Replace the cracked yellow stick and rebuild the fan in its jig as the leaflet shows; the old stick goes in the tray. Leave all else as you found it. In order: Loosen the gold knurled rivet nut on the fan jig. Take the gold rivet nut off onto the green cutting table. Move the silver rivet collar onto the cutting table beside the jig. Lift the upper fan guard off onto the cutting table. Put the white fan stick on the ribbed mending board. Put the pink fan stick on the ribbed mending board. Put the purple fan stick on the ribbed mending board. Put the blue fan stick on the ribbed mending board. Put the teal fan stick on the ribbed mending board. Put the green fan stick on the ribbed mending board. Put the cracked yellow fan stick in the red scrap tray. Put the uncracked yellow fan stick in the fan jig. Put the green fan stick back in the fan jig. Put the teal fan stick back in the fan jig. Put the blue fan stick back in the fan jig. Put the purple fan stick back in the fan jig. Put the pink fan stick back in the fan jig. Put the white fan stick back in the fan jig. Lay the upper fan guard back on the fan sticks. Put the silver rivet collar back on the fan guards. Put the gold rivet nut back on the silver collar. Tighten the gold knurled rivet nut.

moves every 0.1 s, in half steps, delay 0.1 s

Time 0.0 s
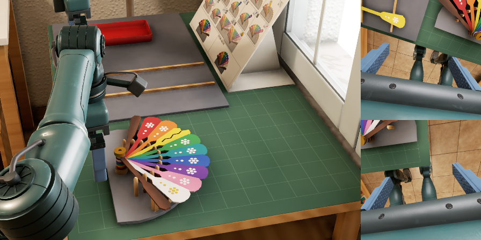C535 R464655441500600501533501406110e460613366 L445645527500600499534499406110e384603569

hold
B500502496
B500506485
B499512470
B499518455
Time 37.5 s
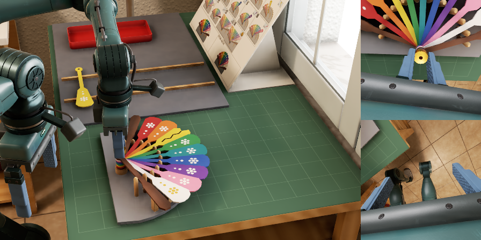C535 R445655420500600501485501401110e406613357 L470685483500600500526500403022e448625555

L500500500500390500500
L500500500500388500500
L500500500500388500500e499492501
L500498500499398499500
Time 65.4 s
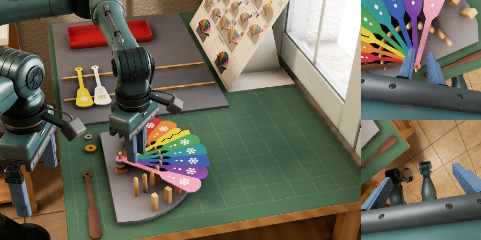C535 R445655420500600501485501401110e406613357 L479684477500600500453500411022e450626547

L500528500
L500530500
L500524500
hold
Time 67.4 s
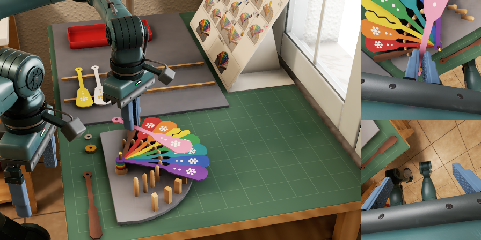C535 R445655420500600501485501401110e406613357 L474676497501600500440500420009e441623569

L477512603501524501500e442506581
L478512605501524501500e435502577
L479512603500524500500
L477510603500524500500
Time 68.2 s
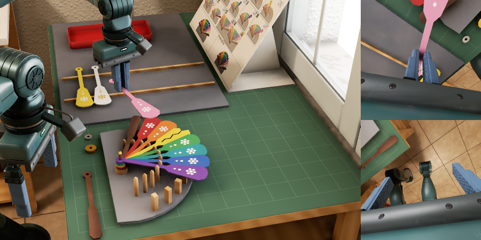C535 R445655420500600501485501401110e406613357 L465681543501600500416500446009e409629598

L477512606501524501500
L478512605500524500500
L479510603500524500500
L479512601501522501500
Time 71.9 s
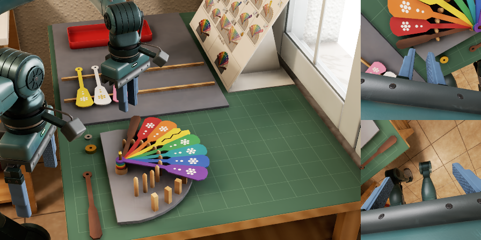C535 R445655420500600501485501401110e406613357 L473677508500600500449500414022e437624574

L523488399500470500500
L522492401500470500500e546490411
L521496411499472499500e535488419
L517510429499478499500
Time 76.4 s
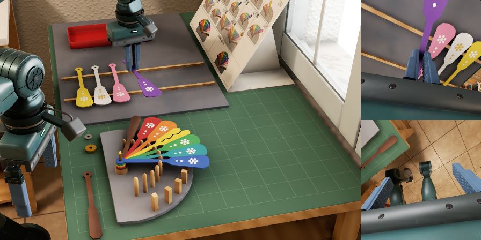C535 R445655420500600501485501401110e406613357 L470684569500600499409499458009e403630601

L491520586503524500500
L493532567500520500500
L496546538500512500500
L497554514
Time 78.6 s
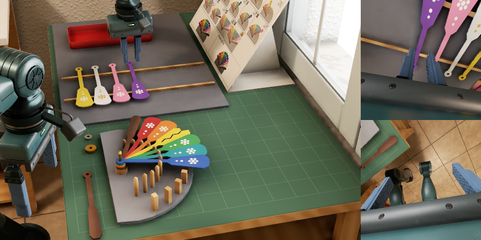C535 R445655420500600501485501401110e406613357 L468686581500600500406500467022e396630603

L512486400500464500500e551492480
L512488397500462500500e556492474
L512488397500462500500e558488473
L512488397497462500500
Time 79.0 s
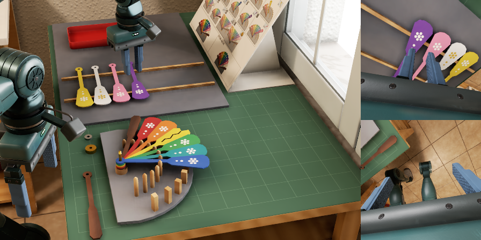C535 R445656420500600501485501401110e406613357 L471682556500600501420501440022e411628597

L514488398497462500500
L512490397500462500500
L511488395500462500500
L512488397499462499500
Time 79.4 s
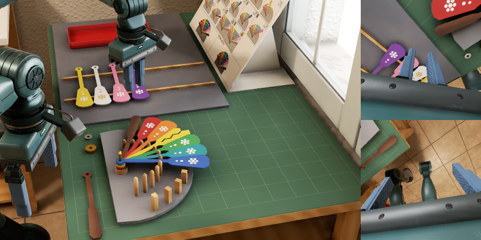C535 R445655420500600501485501401110e406613357 L474680534500600501440500420022e425626588

L514488398499462499500e562484437
L514488398499462499500e559482432
L514488395499462499500e556484426
L512488397500462500500
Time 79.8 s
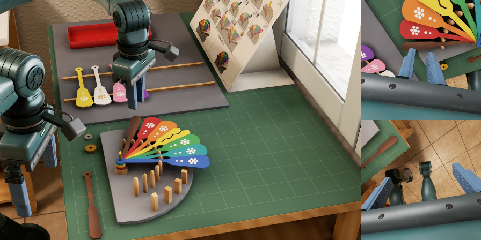C535 R445655420500600501485501401110e406613357 L477677511500600500465500406022e439623573

L511488398500462500500
L512492405499466499500
L511500418499470499500
L507524442499478499500
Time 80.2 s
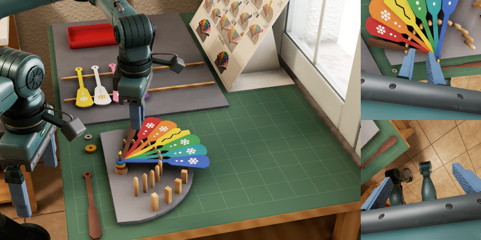C535 R445655420500600501485501401110e406613357 L479675489500600500491500400022e448622555

L503546463499488499500
L503550483499494499500e507518484
L501538496e503510494
L500520500
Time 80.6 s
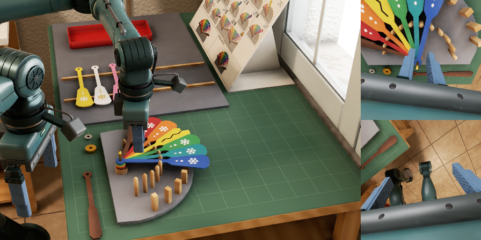C535 R445655420500600501485501401110e406613357 L480684482500600500501500400022e449625551

hold
L500500500
hold
L500502500
L500514500
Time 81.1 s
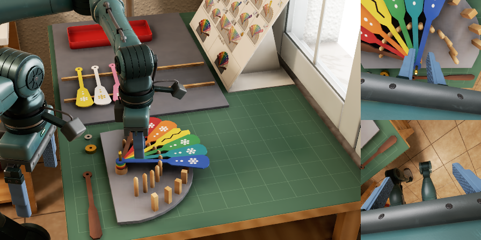C535 R445655420500600501485501401110e406613357 L480685482500600500501500400022e449626551

L500528500
L500530500
L500524500
hold
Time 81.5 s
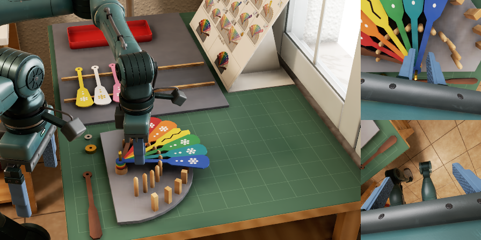C535 R445655420500600501485501401110e406613357 L480690482500600500501500400022e449628551

L500504500
L500502500500500500478
hold
hold
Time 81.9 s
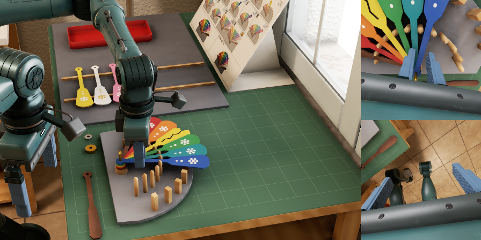C535 R445655420500600501485501401110e406613357 L480691482500600500501500400021e450629551

hold
L499502499
hold
L500500500
L500486500
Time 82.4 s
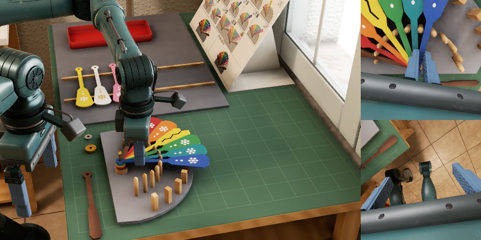C535 R445655420500600501485501401110e406613357 L480691482501600500501500400009e450629551

L500468500
L500440503500502500500
L500422508500504500500
L502436527501508501500
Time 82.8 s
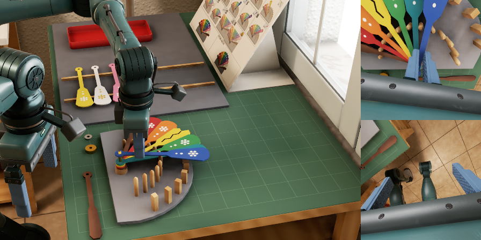C535 R445655420500600501485501401110e406613357 L480682483501600499499499400009e449624552

L500462548501516501500e483478540
L500488574500526500500
L499504592500532500500
L499512603500536503500
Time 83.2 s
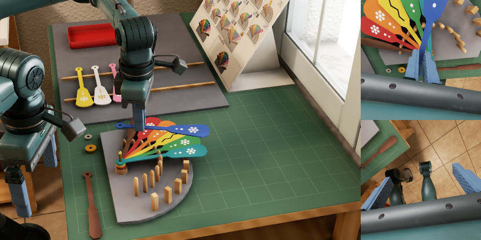C535 R445655420500600501485501401110e406613357 L480675495501600500484500401009e444622564

L499512606501538501500
L498512607501538501500
L499512606501538501500e448504564
L499512609501538501500
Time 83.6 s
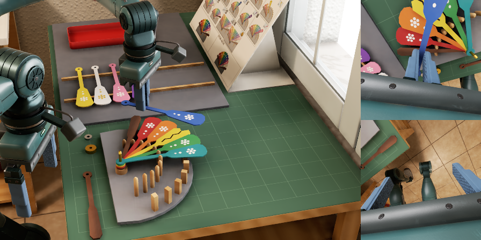C535 R445655420500600501485501401110e406613357 L480678519500600500457500410009e433625580

L499510606500536500500
L499510606500538500500
L501512605501538501500
L499512606501538501500
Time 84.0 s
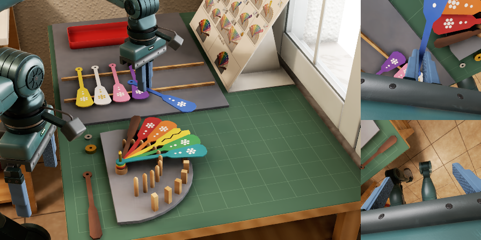C535 R445655420500600501485501401110e406613357 L480680542500600499433499426009e421628591

L499512606500538500500e451504533
L499510606501538499500e452500529
L499512606501538499500
L501512607501538501500
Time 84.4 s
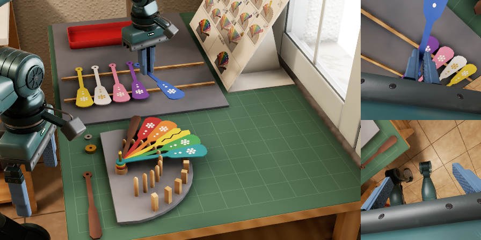C535 R445655420500600501485501401110e406613357 L480683566500600500415500447009e410629598

L501512605501536501500
L499518589500532500500
L499530572500526500500
L499546541501516499500
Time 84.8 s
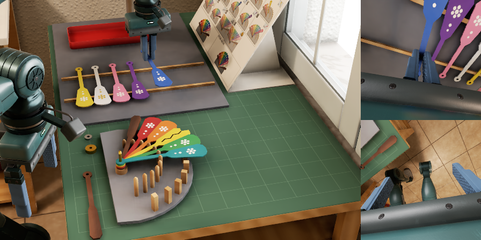C535 R445655420500600501485501401110e406613357 L480686587500600499404499470009e406630600

L499556516
L500546503
L500530500500500500500
L501514499
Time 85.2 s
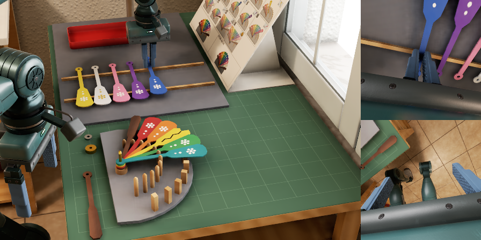C535 R445655420500600501485501401110e406613357 L480696591500600500403500475009e406632600

hold
hold
L500502500500500500513
hold
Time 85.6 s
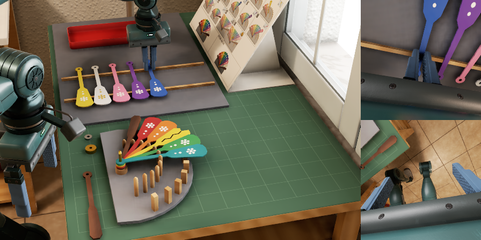C535 R445655420500600501485501401110e406613357 L480697591500600500403500475009e406632600

hold
hold
L499500499
L499488499
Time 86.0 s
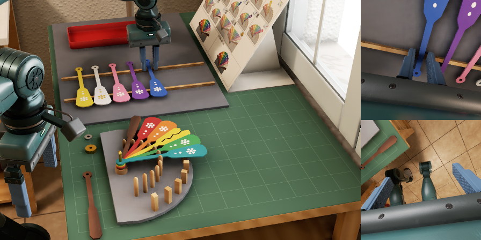C535 R445655420500600501485501401110e406613357 L480697591500600500403500475022e406632600

L500472497
L501450487500496500500
L500440475500488500500
L501454456500480500500
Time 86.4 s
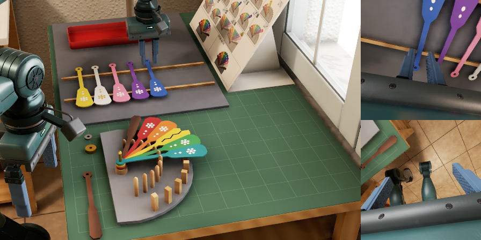C535 R445655420500600501485501401110e406613357 L480688588501600500404500471022e405631600

Re500500500 L501476439500474500500e516488493
L501488422500468500500
L501490417500464500500
L501492414500464500500
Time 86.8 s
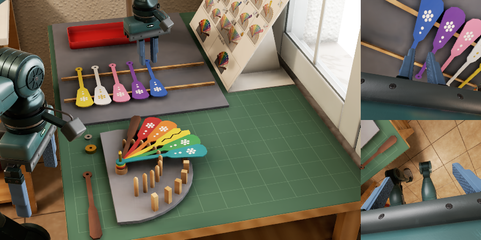C535 R445655420500600501485501401110e406613357 L480684574500600500412500453022e408629599

L500490412500462500500
L500490415499462501500
L501490414497464500500
L502490415499464499500e539492474
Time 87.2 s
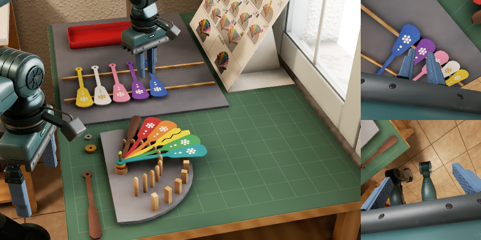C535 R445655420500600501485501401110e406613357 L480681553500600500431500428022e417628594

L501490414500464500500e539484471
L500490415500464500500e545490466
L500490415499462499500e545496463
L501492414499462499500e542490460
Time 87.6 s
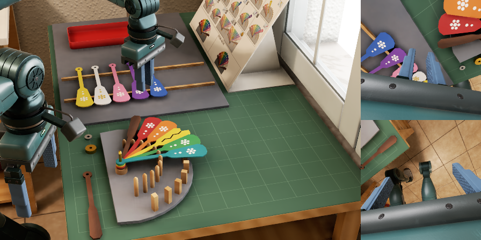C535 R445655420500600501485501401110e406612357 L480679536500600500450500413022e424626589

L500492415500464500500
L501488414500462500500
L501488414499462499500
L500492415499464499500
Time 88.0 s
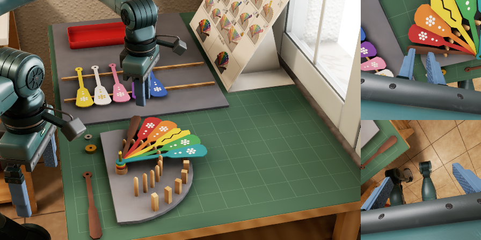C535 R445655420500600501485501401110e406613357 L480677518500600500477500403022e434624579

L501492414500464500500
L501490414500462500500
L501490417499464499500e534486438
L501494425499468499500e527488445
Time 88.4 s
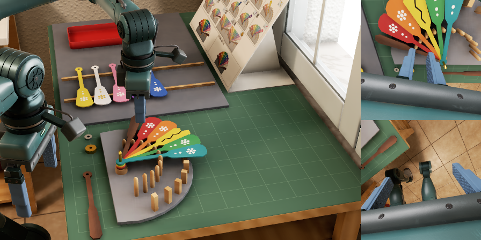C535 R445655420500600501485501401110e406613357 L480675496500600500508500400022e444622562

L500504435499472499500e522496449
L500530452499480499500e518514459
L501550470499488499500e510522479
L500552486499494501500e506520489
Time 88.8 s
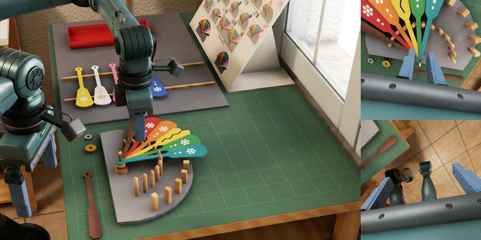C535 R445655420500600501485501401110e406613357 L480681485500600500524500403022e448624554

L500538494500498500500e501514499
L499520499
hold
hold
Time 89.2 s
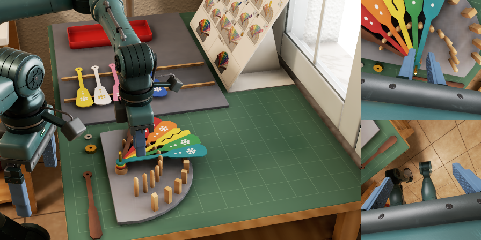C535 R445655420500600501485501401110e406613357 L480686485500600500525500403022e449626553

L501500501
L501502501
L500514500
L499528501
L500530500
L500524500
